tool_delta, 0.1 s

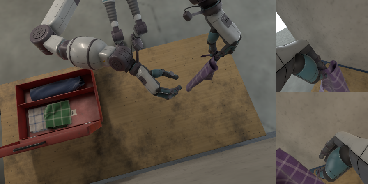R 129 832 295, 93 35 11, 12 -1 -99, 29, tips 21 34 153, 30 84 154, 6 83 154. L 270 706 360, 1 97 -25, -85 14 50, 0, tips 21 -47 154, 31 -63 155, 7 -58 153. Base. Camera 2020, -3 96 29, 100 4 0

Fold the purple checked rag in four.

R520478507500499500498t500504499i500498500m500499500 L500500500t505465485i497524489m500508495 B500500500
